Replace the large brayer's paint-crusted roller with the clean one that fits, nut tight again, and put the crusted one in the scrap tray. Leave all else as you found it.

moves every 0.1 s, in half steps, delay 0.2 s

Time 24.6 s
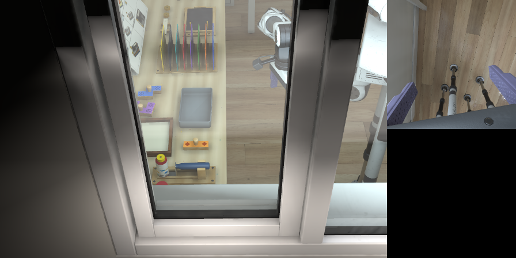C547 R548816571497600495466504594110e549804652

hold
R500498500
R500490500e500490500
R500480500e500478500
R500470500e500468500
R500462500e500462500
R500452500e501456498
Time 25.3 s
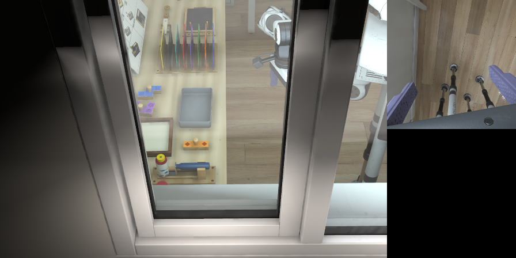C547 R548813571497600495466504594110e549802652

R500446500e502452496
R500450500e501454498
R500456500e500456500
R500458500e500456500
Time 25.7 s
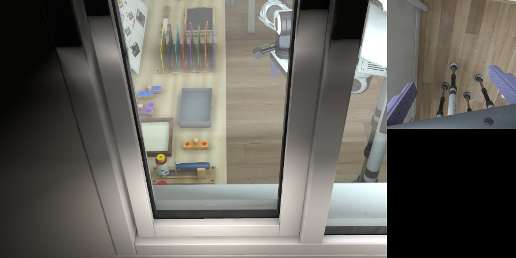C547 R548804571497600495466504594110e549793652

R500458500e500456500
R500456500e500456500
R500456500e500456500
R500456500e500456500
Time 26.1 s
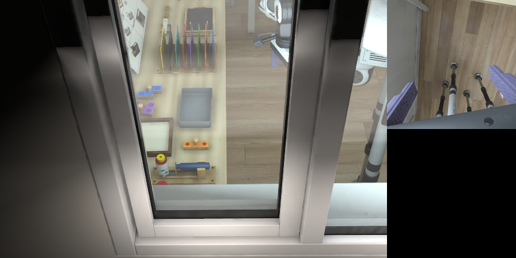C547 R548794571497600495466504594110e549783652

R500458500e500456500
R500458500e500456500
R500456500e500456500
R500456500e500456500
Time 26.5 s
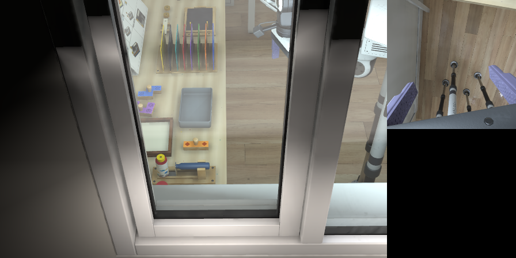C547 R548785571497600495466504594110e549774652

R500458500e500456500
R500456500e500456500
R500456500e500456500
R500456500e500456500
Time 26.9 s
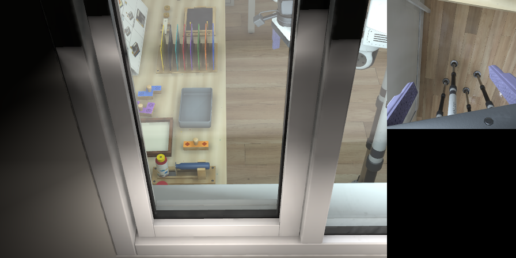C547 R548775571497600495466504594110e549764652

R500458500e500458500
R500458500e500458500
R500460500e500458500
R500466500e497462501
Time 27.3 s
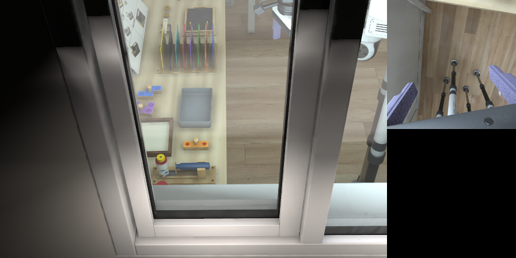C547 R548766571497600495466504594110e549755652

R500476500e496470503
R500486500e496482503
hold
hold
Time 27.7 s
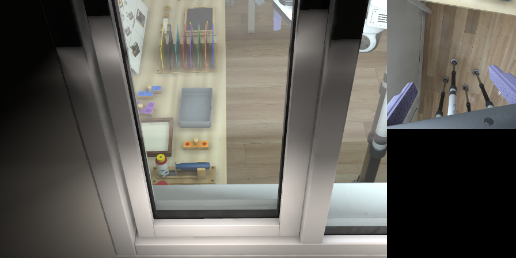C547 R548759571497600495466503594110e549747652

R500498500
hold
hold
B500501500
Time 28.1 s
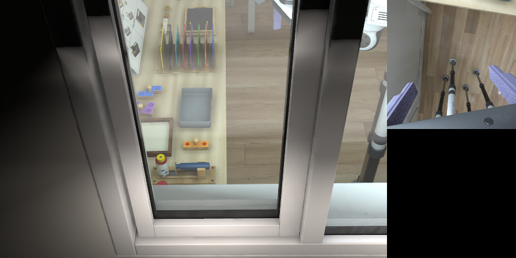C547 R548758571497600495466504594110e549747652

B502506500
B505514500
B508522500
B511529500
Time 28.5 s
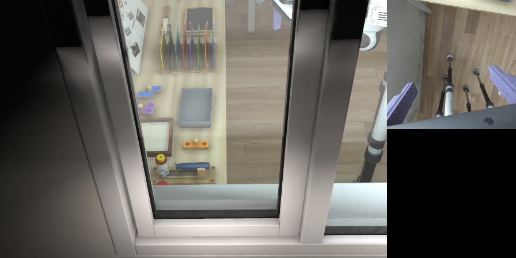C547 R547758570497600495466504594110e548746652

B512534501
B513538501
B514539500
B514539500
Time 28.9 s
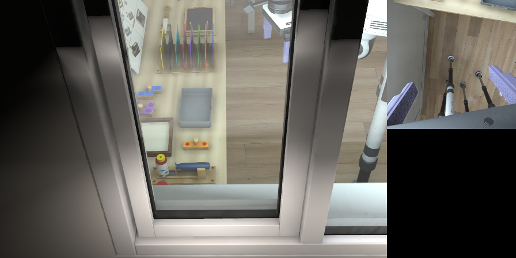C547 R539758559497600495466504594110e541746642

B513537500
B512533501
B510527500
B508520500
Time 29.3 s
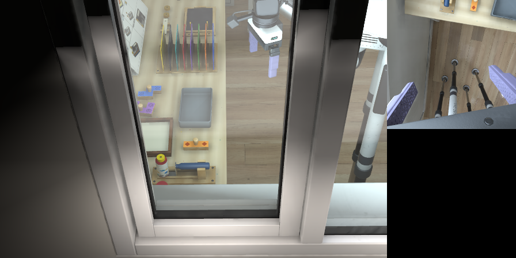C547 R528758545497600495466503594110e530746628

B505513500
hold
hold
hold
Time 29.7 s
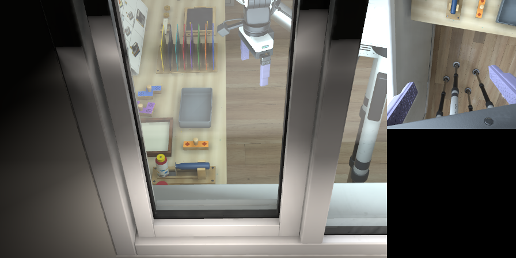C547 R523758539497600495466503594110e523746620

hold
hold
R487512498500506500497
R474526499500512500491
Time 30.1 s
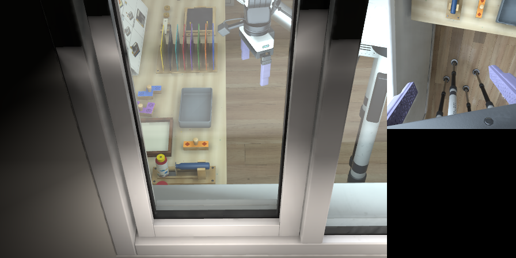C547 R523758539497600495466504594110e523746620

R453544496501520498500
R439558493501526498483
R430568493501530498500
R426572493499532497493
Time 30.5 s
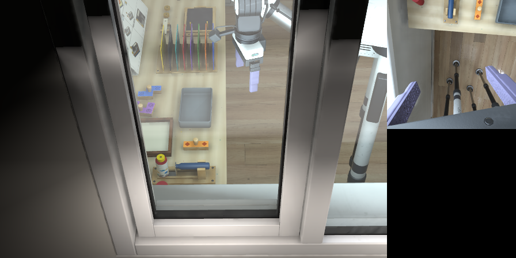C547 R516765538497600496476503597094e523748621

R424572493499532497500
R424574493501534498492e480534495
R424574493501534498500
R422574492500532500493
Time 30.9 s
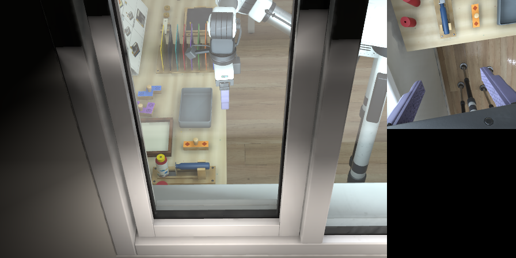C547 R500780537498600497500503600079e520754622

R424572493500532500500
R425572491501534498492
R424574493501534498500
R424574493502532501493
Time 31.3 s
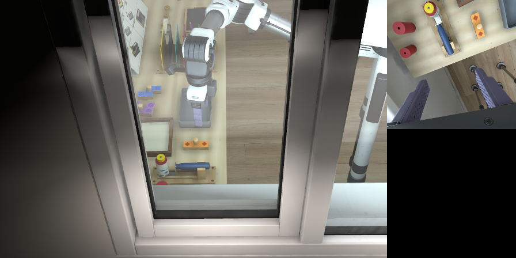C547 R484796536499600497524503597064e515761620

R424574493502532501500
R425572491500534500492
R424572493500534500500
R426572492502532501497
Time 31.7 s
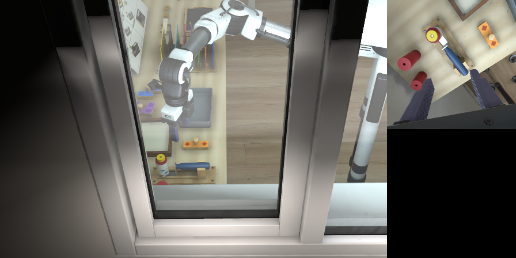C547 R468812534500600499547501588049e511767614

R440564491502526501500
R454554494500522500500
R473538496500514500500
R487526498500508500500
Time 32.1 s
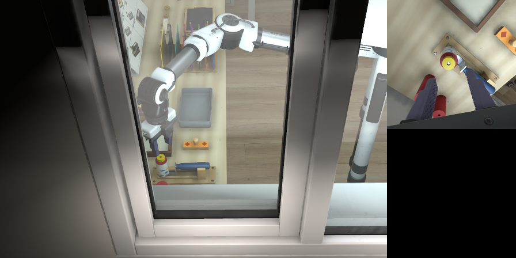C547 R454826533500600500565500576045e508775606

R496516498500504500500
R498512499500504500500
R500506500
R500504500
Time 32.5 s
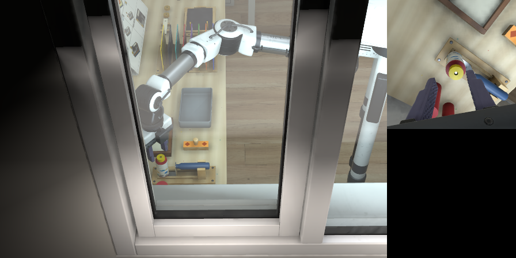C547 R451831532501600500569500572045e506778604

hold
hold
hold
R505508504499500502497
R510516507499500502496
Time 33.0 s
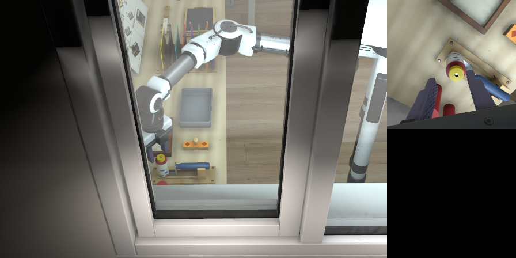C547 R451832532500600500570500572045e506779604

R510522507
R505522504
R500520500
R500514500
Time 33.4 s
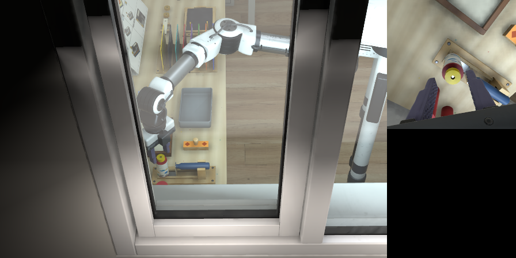C547 R452835534500600499570501572045e506780607

hold
hold
R500500500502500501460
hold
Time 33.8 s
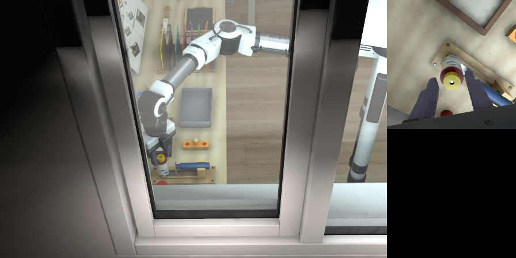C547 R452838534500600499570501572041e506781607

hold
hold
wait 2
R500500500498456499500
R500500500498414499500
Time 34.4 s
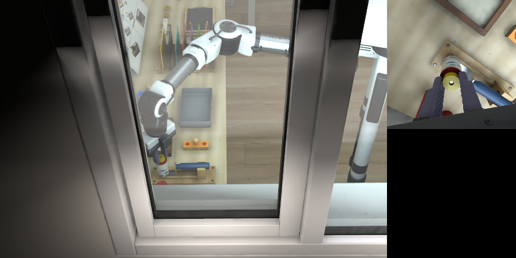C547 R452838534499600500570500572024e506781607

R500500500500394500500
R500500500500392500500
R500500500498392499500
R500500500497394501500
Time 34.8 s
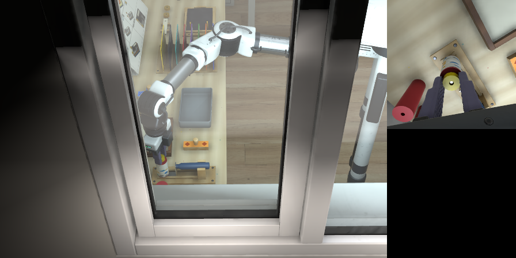C547 R452838534500600500527500596024e506782607

R500500500497394501500
R500500500498392499500
R501500498498392499500
R501500498498394499500
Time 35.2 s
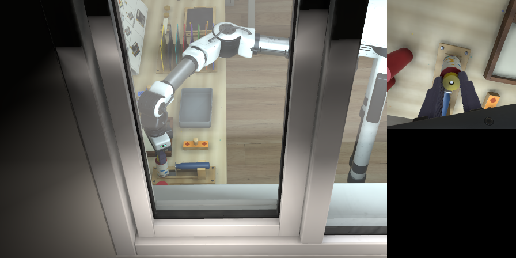C547 R452838534500600500451500587024e506784607

R501500498498394499500
R500500500498392499500
R500500500496392498500
R500500500496394498500
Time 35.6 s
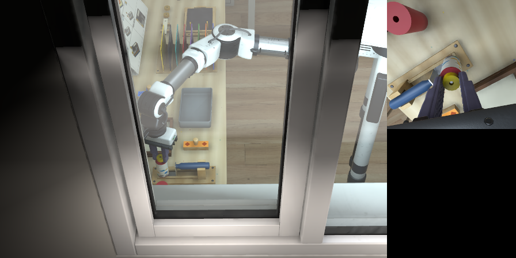C547 R452838534500600501404499528024e506785607

R501500498498394499500
R501500498498392499500
R500500500498392499500
R500500500498394499500
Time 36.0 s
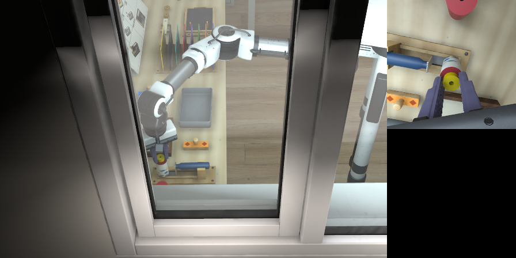C547 R452838534500600500412500452024e506786607

R500500500498394499500
R500500500498392499500
R500500500498392499500
R500500500498394499500
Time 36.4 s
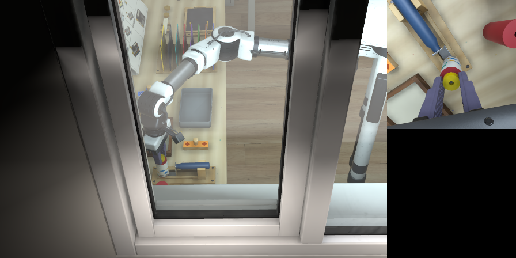C547 R452838534500600500472500404024e505787607

R500500500498394499500
R500500500498400499510
R500500500500436500509
R501500498500476500500
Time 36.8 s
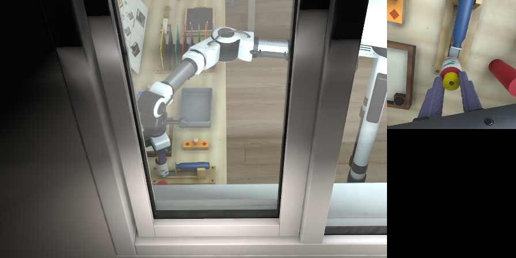C547 R452838534500600500548500412024e505788607

hold
hold
hold
hold
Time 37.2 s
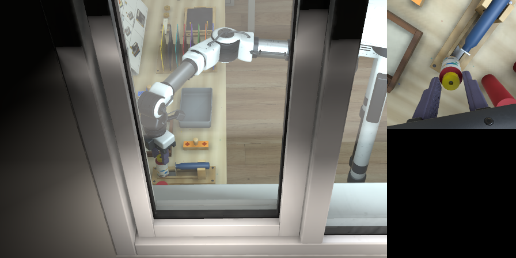C547 R452838533500600501571500429033e505788607

hold
R499500502500546500500
R499500502500592500500
R500500500502610501500e501502503
R500500500503612499500
R501500498503612499500
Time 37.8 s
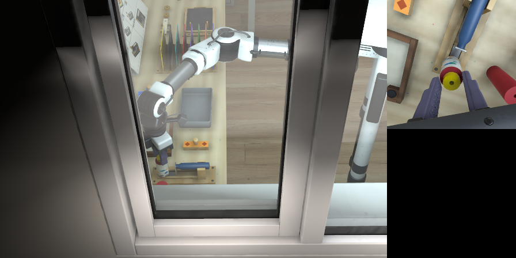C547 R452838534500600500544500410033e505787607

R500500500502614501500
R500500500500614500500
R500500500500612500500
R500500500502612501500
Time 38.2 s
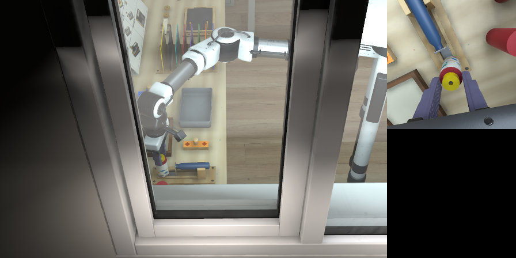C547 R452838533500600501465501406033e505787607

R500500500502612501500
R500498500500614500500
R500500500501614498500
R500500500503612499500e502500501
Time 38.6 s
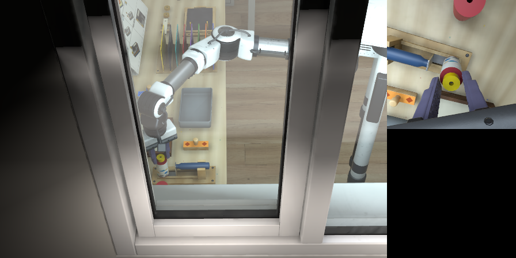C547 R452838534500600500407500462033e505786607

R500500500502612501500
R500500500502612501500
R500500500501612498500
R501500498501614498500
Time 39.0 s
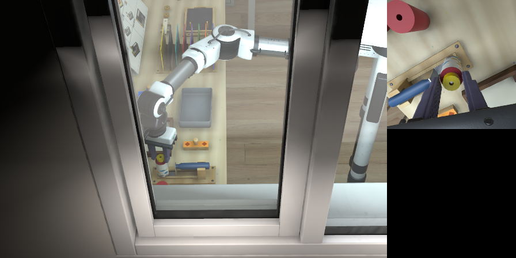C547 R452838534500600500410500543033e506785607

R500500500502614501500
R500500500502612501500
R500500500502612501500
R500500500503612499500
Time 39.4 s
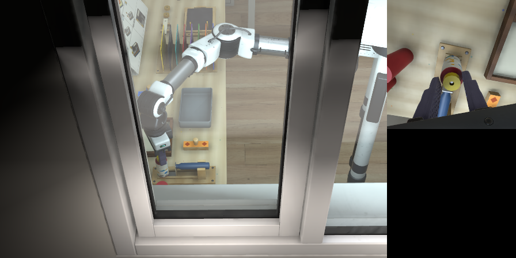C547 R452838534500600500471500596033e506784607

R500500500501614498500
R500500500500614500500e498500499
R500500500502612501500
R500500500503612499500
